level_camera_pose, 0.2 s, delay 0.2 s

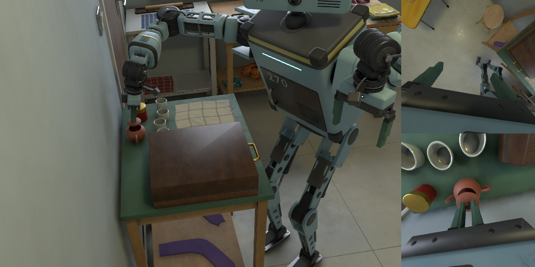R -315 895 1309, -17 99 -2, 14 1 -99, 13. L 341 594 772, 0 100 0, -63 0 78, 110. Base. Camera 998, -3 60 80, 100 6 0
R421724577483599498514501401013 L585648443500600500437500578110 B500500500

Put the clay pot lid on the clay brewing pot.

R421731577483599498513500401007
